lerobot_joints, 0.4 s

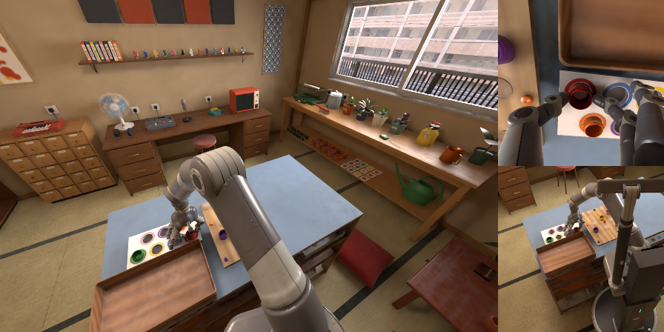R joints -23 46 7 93 -19 49 -85, 580 293 57, -1 2 -100, -26 97 2, 42, tips 0 -34 176, 30 95 176, 0 31 178, -30 96 176. Torso joints 791. Base. Camera 24 135 854, 77 -20 -61, -25 -97 0
{"j1.pos": -23.4, "j2.pos": 45.7, "j3.pos": 7.4, "j4.pos": 92.6, "j5.pos": -18.6, "j6.pos": 48.7, "j7.pos": -84.8, "grip.pos": 28, "thumb_x.pos": 0.0, "thumb_y.pos": -34.3, "thumb_z.pos": 175.8, "index_x.pos": 30.3, "index_y.pos": 94.8, "index_z.pos": 176.5, "middle_x.pos": 0.0, "middle_y.pos": 31.4, "middle_z.pos": 177.7, "ring_x.pos": -30.3, "ring_y.pos": 95.7, "ring_z.pos": 176.3, "t1.pos": 791.2, "forward.pos": 0.0, "left.pos": 0.0, "turn_left.pos": 0.0}

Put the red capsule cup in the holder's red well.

{"j1.pos": -23.3, "j2.pos": 46.3, "j3.pos": 7.4, "j4.pos": 92.7, "j5.pos": -18.5, "j6.pos": 47.7, "j7.pos": -84.5, "grip.pos": 30, "thumb_x.pos": 0.0, "thumb_y.pos": -36.4, "thumb_z.pos": 175.8, "index_x.pos": 30.3, "index_y.pos": 94.7, "index_z.pos": 176.6, "middle_x.pos": 0.0, "middle_y.pos": 34.0, "middle_z.pos": 178.0, "ring_x.pos": -30.3, "ring_y.pos": 95.3, "ring_z.pos": 176.5, "t1.pos": 791.2, "forward.pos": 0.0, "left.pos": 0.0, "turn_left.pos": 0.0}
